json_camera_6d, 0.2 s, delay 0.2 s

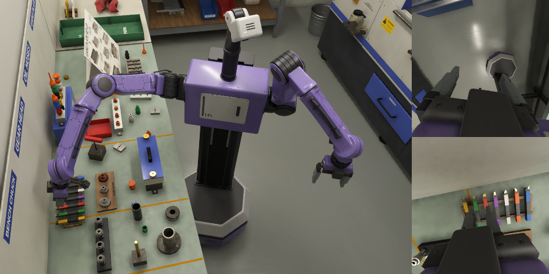R -567 246 1385, -31 65 70, -22 -76 61, 26. L 461 165 1342, -6 64 77, -99 -15 5, 94. Base. Camera 1351, 6 -64 -76
{"right": {"position": [-0.567, 0.246, 1.385], "rotation": [-0.926, -0.031, -0.377, -0.222, -0.762, 0.609], "gripper": 0.026}, "left": {"position": [0.461, 0.165, 1.342], "rotation": [-0.142, 0.753, -0.642, -0.988, -0.146, 0.047], "gripper": 0.094}, "base": [0.000, 0.000, 0.000]}

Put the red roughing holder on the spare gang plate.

{"right": {"position": [-0.567, 0.250, 1.390], "rotation": [-0.925, -0.034, -0.379, -0.223, -0.758, 0.613], "gripper": 0.026}, "left": {"position": [0.461, 0.165, 1.342], "rotation": [-0.142, 0.753, -0.642, -0.988, -0.146, 0.047], "gripper": 0.094}, "base": [0.000, 0.000, 0.000]}
